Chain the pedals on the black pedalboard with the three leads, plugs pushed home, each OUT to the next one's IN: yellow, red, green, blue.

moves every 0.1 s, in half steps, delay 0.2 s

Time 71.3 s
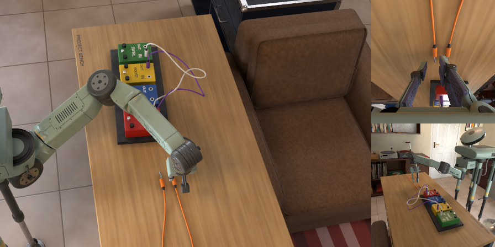C554 R520862468493594534402500481028e461811512

R497552497501496498500
R498546499
R500530500e506522506
R500516500e505516504
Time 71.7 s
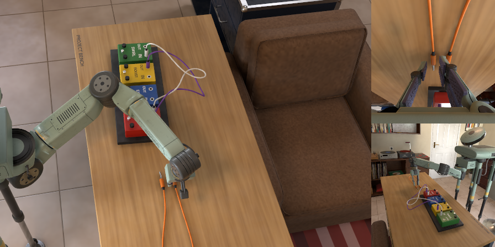C554 R519871467493594534402500478028e463815513

R500508500
hold
R500502500500500500472
hold
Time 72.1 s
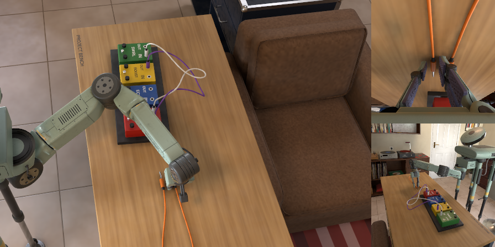C554 R519875467493594534403501477028e463818514

hold
hold
hold
hold
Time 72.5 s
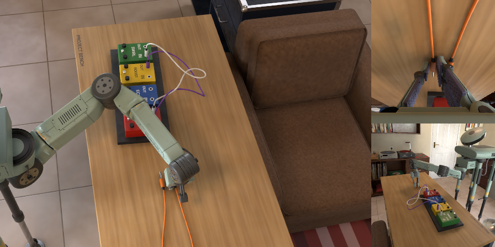C554 R519875467493594534403500478014e463818514

hold
hold
hold
hold
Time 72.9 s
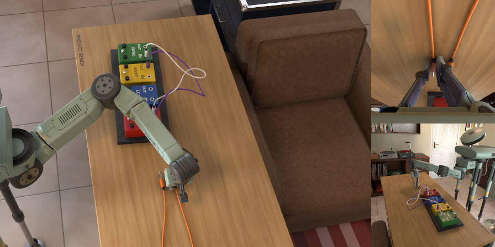C554 R519875467493594534403501477013e463818514

R517480505499496496500
R536456512499492489500
R548434522499488483500
R550420529502484475500
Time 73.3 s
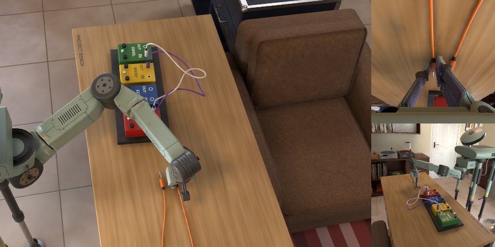C554 R521872468494594533403503475013e463817514

R547410538501480471500
R538412546500480468500
R526418550498480468500
R517420552496478465500
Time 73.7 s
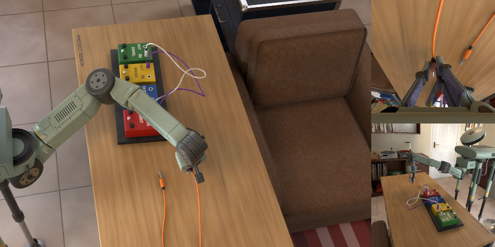C554 R531855475506594533409519464013e460810513

R507428551496478467500e461494536
R500434552493480468500e461508542
R495442555493480468500e452502544
R488444557491478468500
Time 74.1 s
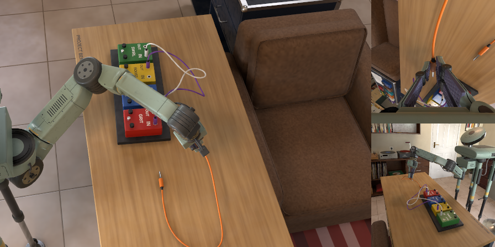C554 R534839485524591533423538449013e451805518

R482448555490478467500
R480454555489480469500e443516547
R475458557487482469500e450538551
R473462559484482470500e446538550
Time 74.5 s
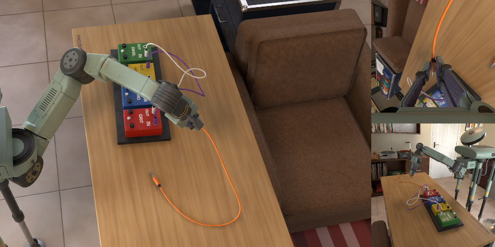C554 R531827497541586532443551436013e440804528

R469466557484482470500e437530545
R465470556484482470500e432532543
R461476557483484469500
R461482557482484471500
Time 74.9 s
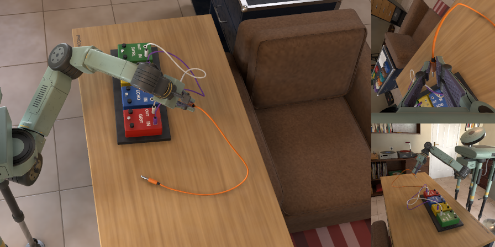C554 R525819510556578529464554424013e428811538

R459488556480486471500e424548534
R457494556478486470500e416552532
R455502555478486470500
R454510552478488472500
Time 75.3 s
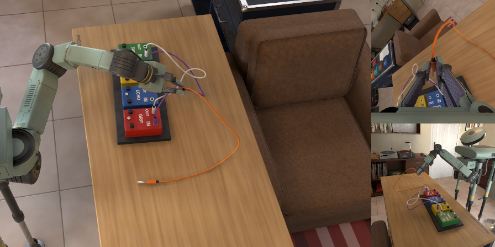C554 R516816522569568526485548414013e412821546

R451520554476490471500
R452526552476490471500
R453540550476490471500
R454554546473492472500
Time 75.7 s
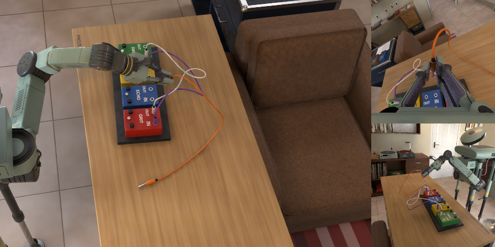C554 R506818533580556521502534406013e395837552

R457570541473494474500
R461584538474494475500
R468588528478496478500
R477580518482498484500
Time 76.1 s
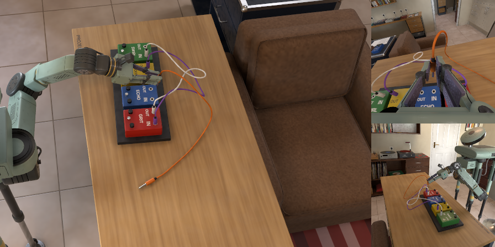C554 R497831542589542517512514402013e381864550

R487558508488498492500
R492540504493500496500
R496522501
R500510500
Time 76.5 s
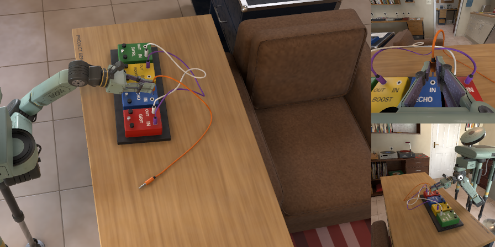C554 R492846546593534514515501401013e373890539

hold
hold
hold
R497510501
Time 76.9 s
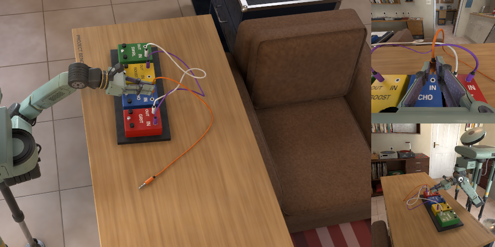C554 R492848546593533514514500401013e373893537

R496518501
R497520501
R500516500
R500516500
R500514500
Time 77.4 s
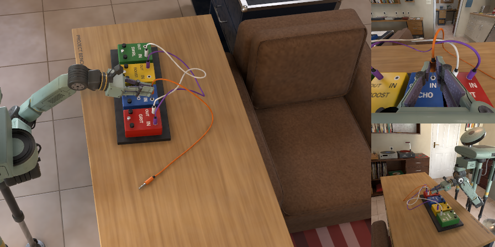C554 R491851546593533514514500401013e372896536

R500508500
hold
hold
hold
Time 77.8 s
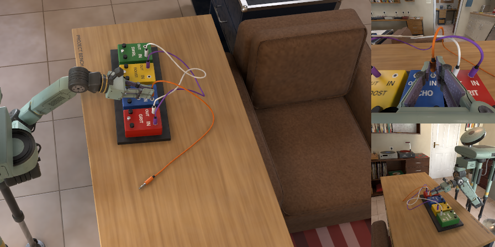C554 R492853546593533514515500401013e372898534

R499510502499498510500
R499520502496498520500
R500526500495500528500
R500528500495500530500
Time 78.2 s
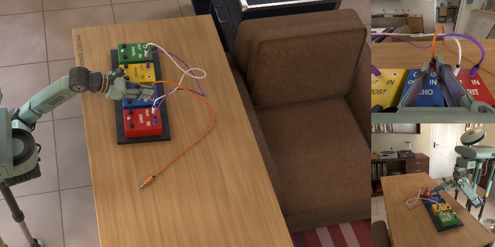C554 R491854546592537514515500401013e372897535

R500528500497500530500
R502530501495500530500
R500522500497500522500
hold
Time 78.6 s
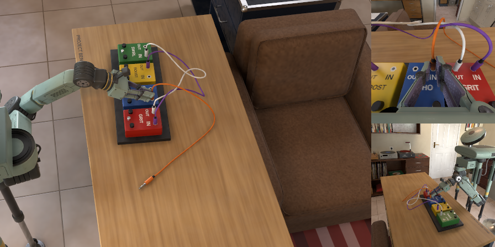C554 R491858546584553513515500401013e373887540

hold
R500506500
R500498500
R500496500
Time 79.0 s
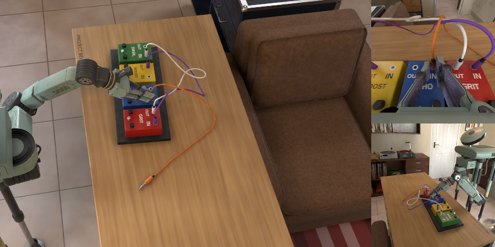C554 R491858546581557513515501401012e374883543

hold
hold
R500496500498500499515
hold
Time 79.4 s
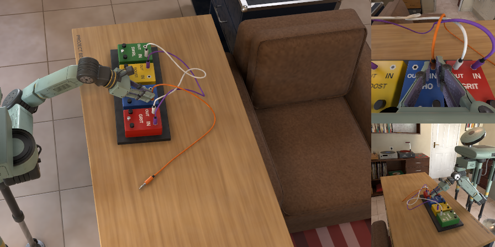C554 R492858546579560512515500401012e375881544

hold
hold
hold
hold
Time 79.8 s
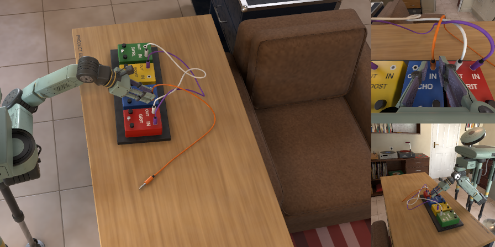C554 R492857546579560512515500401028e375880544

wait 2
R484486497494498506500
R470472490487496513500
R464458482483494522500
R469454473477494526500
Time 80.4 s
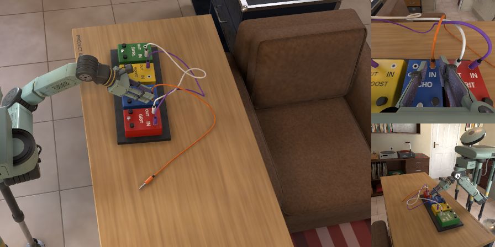C554 R489856546578562511516497401028e375879545

R477452465476492528500
R486458458476490530500
R496462448476490530500
R501470444478490531500
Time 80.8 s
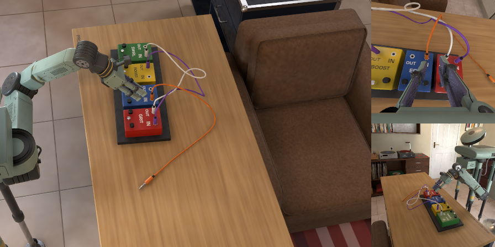C554 R483846539565576504523485404028e377863549

R505478439479488531500e535402503
R509484433479488531500e531396495
R512490428481488532500e533394488
R516496425481488532500e543408484
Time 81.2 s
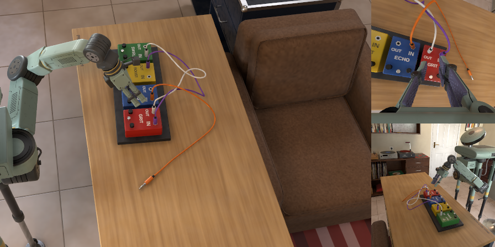C554 R484840527546589495535476409028e386843552

R519504420483486532500
R522510417483486532500
R524518413485486533500
R524524413488486532500
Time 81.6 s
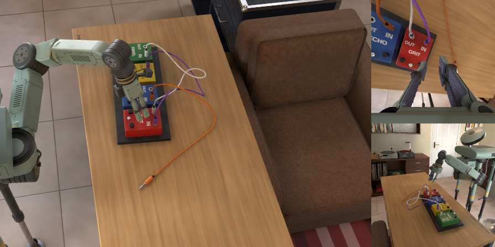C554 R488840510524596486550475417028e395823549

R525532409488486532500e586480479
R527538408487486534500e597500479
R529546410489486534500e600508475
R527552416491486535500
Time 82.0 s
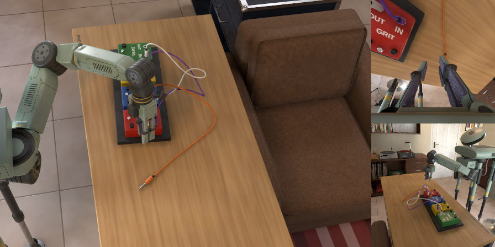C554 R493846491503598478564482425028e413816545

R520554431494486532500
R516550449496488526500
R511536472496492518500
R506524487496496511500
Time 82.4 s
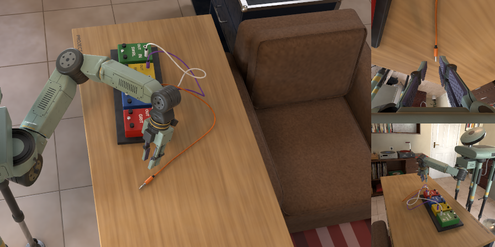C554 R498857475481594473574495433028e433818539

R501512496498498506500
R500506500
hold
hold
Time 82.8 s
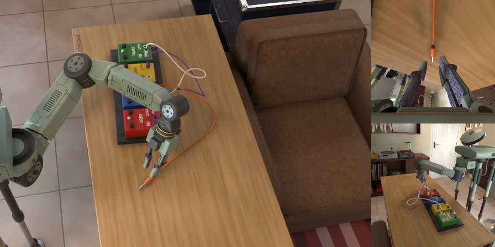C554 R499861472474592470576500435028e438820537

hold
R500516500
R500536500500502500500
R500552500
R500554500500502500500
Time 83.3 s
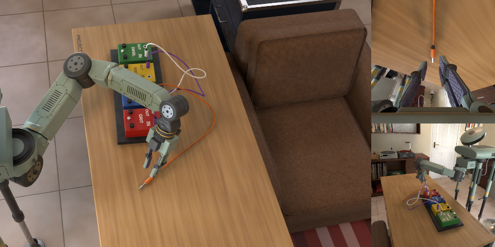C554 R499862473475592470576500435028e438821537

R498546499
R500532500
R500516500
R500506500
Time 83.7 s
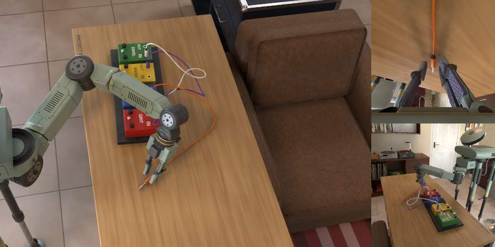C554 R499873472474592471575500434028e439825538

hold
hold
R500502500500500500472
hold
hold
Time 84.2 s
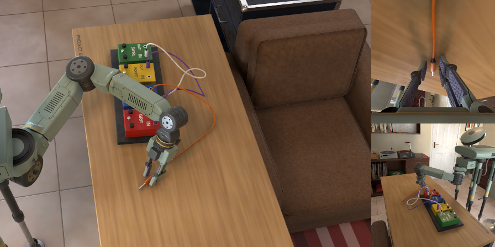C554 R499875473474592471575500434028e439826539

hold
hold
R500500500
hold
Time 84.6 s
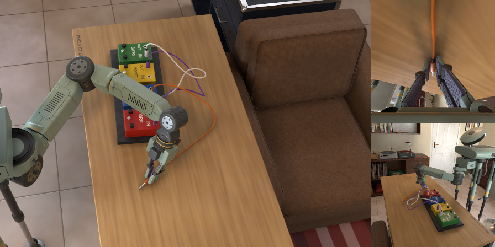C554 R499875472474592471575500434013e439827539

hold
hold
hold
R499472502500502494500
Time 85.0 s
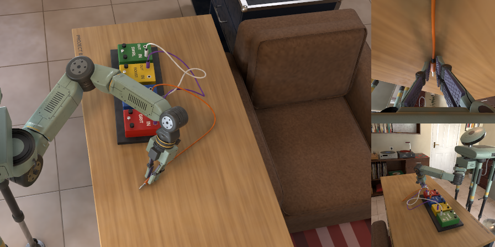C554 R499875473474592471575500434012e439826539

R500442506501504490500
R498416518501504484500
R498406531502506480500
R499404548504508476500
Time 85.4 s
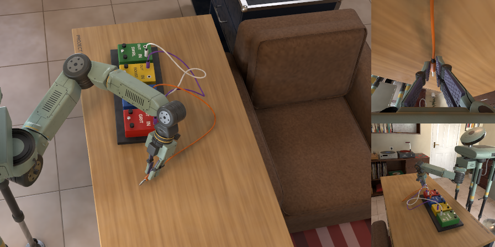C554 R499867473479593472574496433012e437823539

R498404560504508476500
R496410570504508474500e450482511
R496418578506508475500
R496426585506508475500
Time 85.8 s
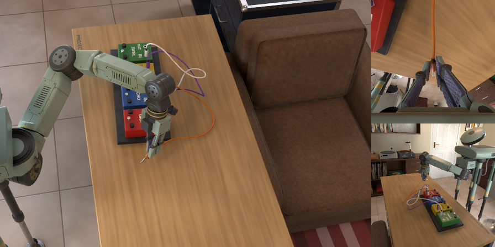C554 R499847484494596474569485429012e427815540

R496430591509508473500
R492436596509510473500
R492442598511510472500
R493448601510508474500
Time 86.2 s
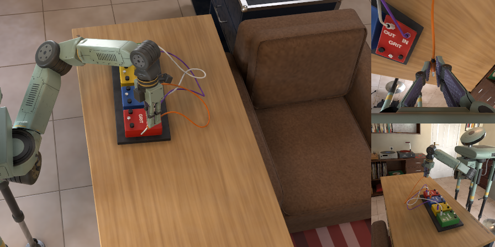C554 R497831503512597479560476424012e416814543

R492454603510508474500
R490458608511508472500
R489464606513508473500
R489468608513508473500
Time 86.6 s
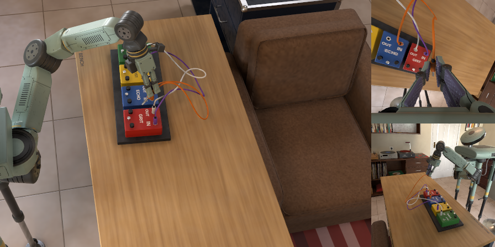C554 R495820525530594484549470418012e406815545

R488472610513508473500
R487478611515506471500
R487482613517506472500
R487490613517506472500
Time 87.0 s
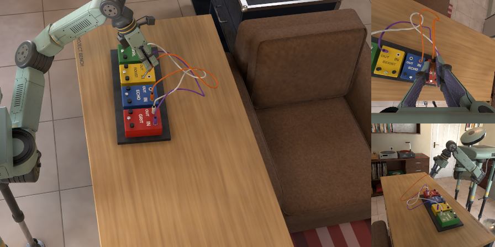C554 R493813548547587490538469413012e398819547

R486498615517506472500
R486506615520506471500
R485514613520506471500
R484524610521506469500
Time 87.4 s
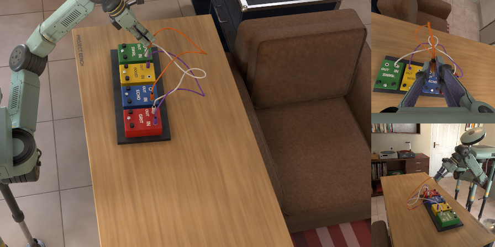C554 R490811572564577497528474408012e391826549

R483536604522504471500
R483552599522502471500
R481564591522502471500
R484580575521502473500e478612495
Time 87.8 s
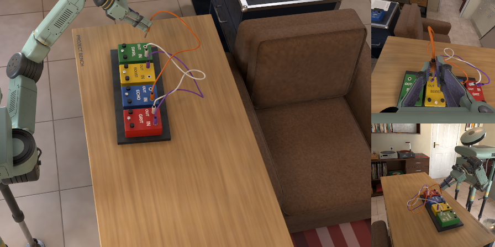C554 R486817595578562505519483403012e386838551

R485590558521502475500e480614489
R488592538517500480500
R489584522513500485500
R493562508509500490500
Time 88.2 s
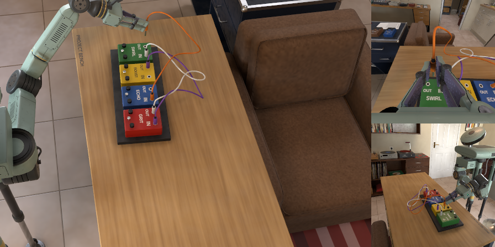C554 R483835610589545511515495401012e381860550

R497542501506500496500
R498520499503500499500
R501510498
hold
